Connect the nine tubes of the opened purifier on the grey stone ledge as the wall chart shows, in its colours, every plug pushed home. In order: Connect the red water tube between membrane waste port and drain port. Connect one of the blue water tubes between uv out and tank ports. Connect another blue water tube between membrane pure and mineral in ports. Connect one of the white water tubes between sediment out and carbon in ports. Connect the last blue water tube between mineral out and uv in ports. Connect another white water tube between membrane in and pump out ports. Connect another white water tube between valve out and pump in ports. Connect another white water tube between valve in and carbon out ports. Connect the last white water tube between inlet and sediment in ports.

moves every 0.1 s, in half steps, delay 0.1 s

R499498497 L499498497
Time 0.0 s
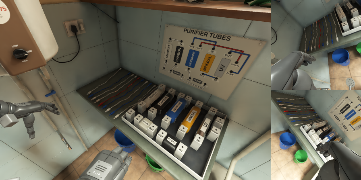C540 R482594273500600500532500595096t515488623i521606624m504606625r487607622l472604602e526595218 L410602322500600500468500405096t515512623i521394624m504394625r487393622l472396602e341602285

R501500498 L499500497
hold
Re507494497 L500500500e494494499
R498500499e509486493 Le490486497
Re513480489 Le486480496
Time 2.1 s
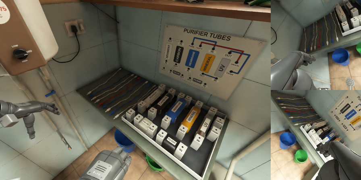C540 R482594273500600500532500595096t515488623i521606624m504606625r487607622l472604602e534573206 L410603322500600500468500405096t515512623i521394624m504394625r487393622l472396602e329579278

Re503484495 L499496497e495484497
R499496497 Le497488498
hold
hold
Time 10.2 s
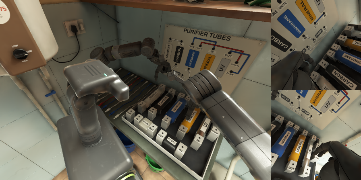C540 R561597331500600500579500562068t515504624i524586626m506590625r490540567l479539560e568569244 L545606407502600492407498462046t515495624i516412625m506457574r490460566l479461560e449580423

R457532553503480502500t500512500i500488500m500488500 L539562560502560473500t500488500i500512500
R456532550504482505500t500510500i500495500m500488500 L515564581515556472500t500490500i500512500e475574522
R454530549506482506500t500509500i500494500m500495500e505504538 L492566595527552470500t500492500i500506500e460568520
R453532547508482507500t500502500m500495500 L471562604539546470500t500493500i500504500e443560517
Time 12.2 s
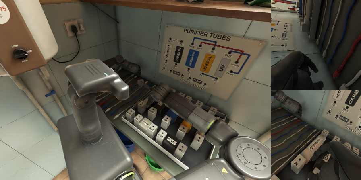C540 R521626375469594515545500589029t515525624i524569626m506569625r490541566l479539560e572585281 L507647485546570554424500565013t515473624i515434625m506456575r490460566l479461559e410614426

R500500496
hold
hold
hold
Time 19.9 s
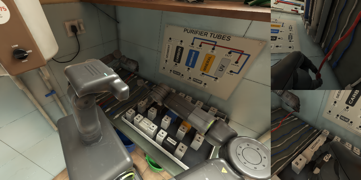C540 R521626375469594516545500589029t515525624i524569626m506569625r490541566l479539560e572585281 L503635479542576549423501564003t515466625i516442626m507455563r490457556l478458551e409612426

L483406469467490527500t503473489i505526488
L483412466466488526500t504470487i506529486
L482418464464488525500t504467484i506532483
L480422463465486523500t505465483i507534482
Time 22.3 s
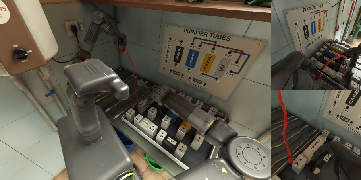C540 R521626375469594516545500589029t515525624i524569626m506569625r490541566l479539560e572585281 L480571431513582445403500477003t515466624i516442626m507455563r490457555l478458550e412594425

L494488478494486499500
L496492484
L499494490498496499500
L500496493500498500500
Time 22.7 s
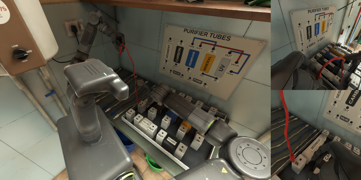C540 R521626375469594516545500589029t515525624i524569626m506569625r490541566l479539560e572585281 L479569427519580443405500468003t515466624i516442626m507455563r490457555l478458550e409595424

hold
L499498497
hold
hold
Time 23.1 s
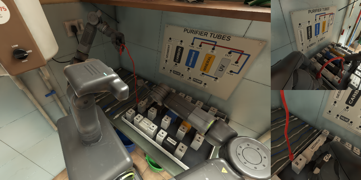C540 R521626375469594516545500589029t515525624i524569626m506569625r490541566l479539560e572585281 L479569427520580443406500467003t515466624i516442626m507455563r490457555l478458550e409595424

hold
hold
hold
hold
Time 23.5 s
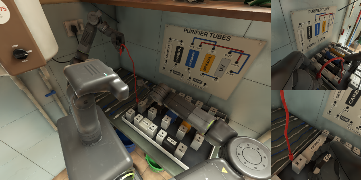C540 R521626375469594516545500589029t515525624i524569626m506569625r490541566l479539560e572585281 L479569427520580443406500467003t515466624i516442626m507455563r490457555l478458550e409595424

hold
hold
hold
hold
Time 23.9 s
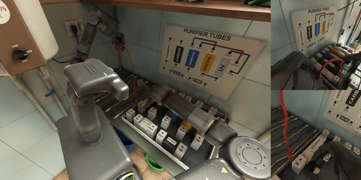C540 R521626375469594516545500589029t515525624i524569626m506569625r490541566l479539560e572585281 L479569427520580443406500467003t515466624i516442626m507455563r490457555l478458550e409595424

hold
hold
hold
hold
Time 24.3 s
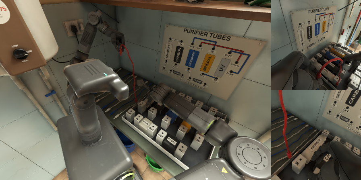C540 R521626375469594516545500589029t515525624i524569626m506569625r490541566l479539560e572585281 L479569427520580443406500467003t515466624i516442626m507455563r490457555l478458550e409595424

hold
hold
hold
hold
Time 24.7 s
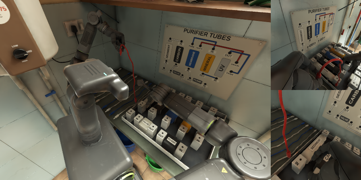C540 R521626375469594516545500589029t515525624i524569626m506569625r490541566l479539560e572585281 L479569427520580443406500467003t515466624i516442626m507455563r490457555l478458550e409595424

hold
hold
hold
hold
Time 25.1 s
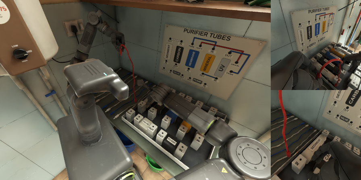C540 R521626375469594516545500589029t515525624i524569626m506569625r490541566l479539560e572585281 L479569427520580443406500467003t515466624i516442626m507455563r490457555l478458550e409595424

hold
hold
hold
hold
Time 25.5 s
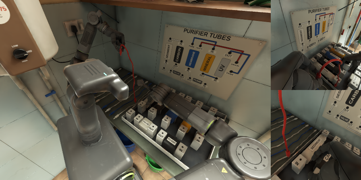C540 R521626375469594516545500589029t515525624i524569626m506569625r490541566l479539560e572585281 L479569427520580443406500467003t515466624i516442626m507455563r490457555l478458550e409595424

hold
hold
hold
hold
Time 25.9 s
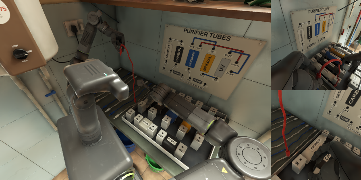C540 R521626375469594516545500589029t515525624i524569626m506569625r490541566l479539560e572585281 L479569427520580443406500467003t515466624i516442626m507455563r490457555l478458550e409595424

hold
hold
hold
hold
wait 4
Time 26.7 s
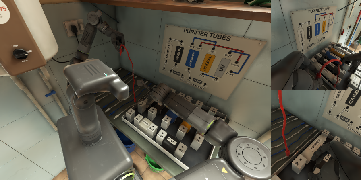C540 R521626375469594516545500589029t515525624i524569626m506569625r490541566l479539560e572585281 L479569427520580443406500467003t515466624i516442626m507455563r490457555l478458550e409595424

hold
hold
hold
hold
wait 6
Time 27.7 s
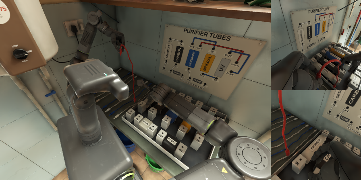C540 R521626375469594516545500589029t515525624i524569626m506569625r490541566l479539560e572585281 L479569427520580443406500467003t515466624i516442626m507455563r490457555l478458550e409595424

hold
hold
hold
hold
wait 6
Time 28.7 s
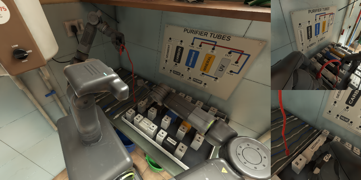C540 R521626375469594516545500589029t515525624i524569626m506569625r490541566l479539560e572585281 L479569427520580443406500467003t515466624i516442626m507455563r490457555l478458550e409595424

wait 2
R492510509
R483526525501500498500
R466546549499500497500
R452558565500500496500
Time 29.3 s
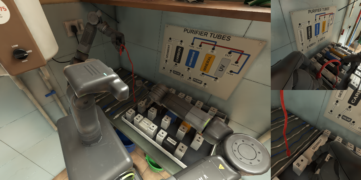C540 R519629378469594516545500589029t515525624i524569626m506569625r490541566l479539560e572586283 L479569427520580443406500467003t515466624i516442626m507455563r490457555l478458550e409595424

R438558568500500496500
R434548563500500496500
R436530548500500496500
R444514532
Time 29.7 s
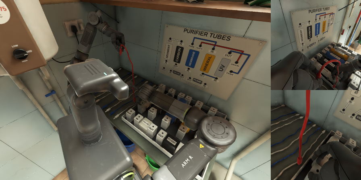C540 R508640391472595515545499589029t515525624i524569626m506569625r490541566l479539560e565589300 L479569427520580443406500467003t515466624i516442626m507455563r490457555l478458550e409595424

R456506518
R472500511
R485498505
hold
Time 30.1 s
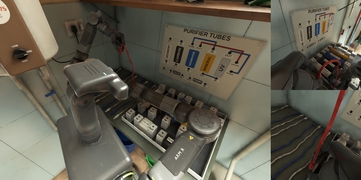C540 R500642395473595515545499589029t515525624i524569626m506569625r490541566l479539560e558590308 L479569427520580443406500467003t515466624i516442626m507455563r490457555l478458550e409595424

hold
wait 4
R500500500502500501500
R499502502502498501500t500502500i500496500m500497500
Rt500504500i500494500m500495500
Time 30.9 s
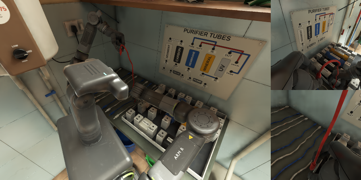C540 R500642396472595516545498589029t515525624i524569626m506569625r490541566l479539560e558590309 L479569427520580443406500467003t515466624i516442626m507455563r490457555l478458550e409595424

Rt500504500i500494500m500495500
Rt500504500i500493500m500495500
Rt500504500i500494500m500495500
Rt500504500i500493500m500495500
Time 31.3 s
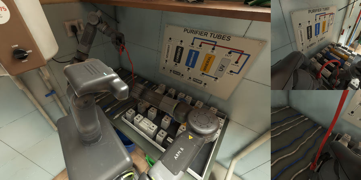C540 R500642396472595516544498590018t515529624i524561626m506563625r490541566l479539560e558590309 L479569427520580443406500467003t515466624i516442626m507455563r490457555l478458550e409595424

Rt500504500i500493500m500495500
Rt500504500i500493499m500495500
Rt500499500i499498499m500495500
Ri499499499m500495500
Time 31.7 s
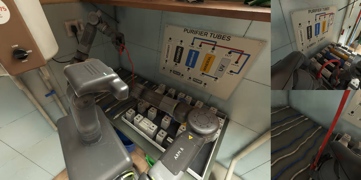C540 R500642396472595516544498590009t515532625i525555626m506557626r490541566l479539560e558590309 L479569427520580443406500467003t515466624i516442626m507455563r490457555l478458550e409595424

Rt500503499i499497499m500499499
Rt501511497i499494498m500498498r500500499l500500499
Rt501517495i498492497m500496497r500500497l501500497
hold
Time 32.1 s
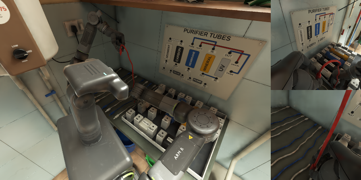C540 R500642396472595516544498590007t515533624i524554626m506555625r490540565l479539559e558590309 L479569427520580443406500467003t515466624i516442626m507455563r490457555l478458550e409595424

Ri498492497m500494497r500500497
Rr500500497l501500498
Ri498491497l500500498
Rt502515496r500500497l500500498
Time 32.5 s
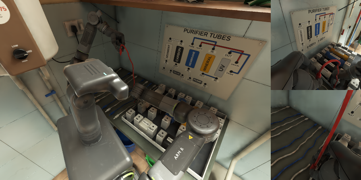C540 R500642396472595516544498590007t515533624i524554626m506556625r490540562l479539556e558590309 L479569427520580443406500467003t515466624i516442626m507455563r490457555l478458550e409595424

Rr500500497l500500498
Rl500501498
Rr500501497l500501498
hold
Rl500501498
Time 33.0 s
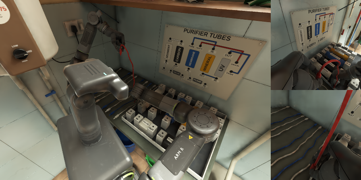C540 R500642396472595516544498590006t515533624i524554626m506556625r490541557l478541552e558590309 L479569427520580443406500467003t515466624i516442626m507455563r490457555l478458550e409595424

hold
Rr500501499
hold
hold
Rr500502499
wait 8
R510488494500502500500 L515498495
R523476488 L533498492503498499500
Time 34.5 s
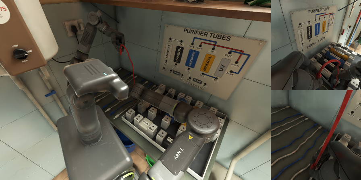C540 R500642396472595516544498590007t515533624i524554626m506556625r490543556l478541551e558590309 L479569427520580443406500467003t515466624i516442626m507455563r490457555l478458550e409595424

R546458481500506500500 L562504486e515492502
R568450473500508500500 L584510480503496499500
R591448466500510500500 L601520474502494501500
R604452462500508500500 L612530472502494501500
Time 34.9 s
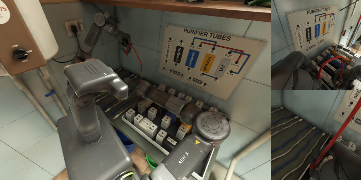C540 R509635393473595517548498588006t515533624i524554626m506556625r490543556l478541551e562588303 L491571425521581445406501465003t515466624i516442626m507455563r490457555l478458550e412593425

R613458458500510500500 L618538470502494501500t501479493i504520492
R616466458500510500500 L616542469503494499500t501481493i504519492
R616474458497510501500 L613544467503492499500t501477492i503522491
R617478456497510501500 L610546468503492499500t503475490i501526488e546494504
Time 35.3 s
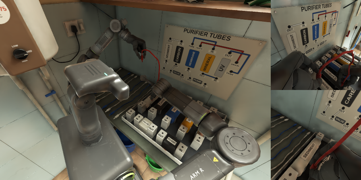C540 R531628385474595518553498585006t515533624i524554626m506556625r490543556l478541551e570586288 L513578420522582447408500462002t514465624i520442626m507455563r490457555l478458550e422592427

R619480457500510500500 L610548468503492499500t506472488i499528486
R620482455500510500500 L610548468503492499500t512472487i499529484
R620484455500510500500e516508438 L611550466503494499500t516471486i503531482
R620486455498510499500 L610552468503494499500t518471486
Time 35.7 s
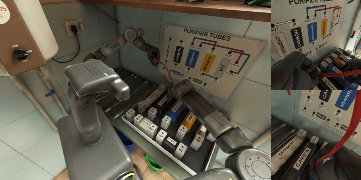C540 R553624378475595519559499581007t515533624i524554626m506556625r490543556l478541551e575589274 L535588414524582449409500458000t505460622i518446625m507455563r490457555l478458550e432590428

R620488455498510499500 L609554470503494499500t514472487
R620492455498510499500 L607556469503492499500
R619494457500510500500 L606558468503492499500e577502488
R619498457500512500500t503516495m499493497 L605560469503492499500e582504484
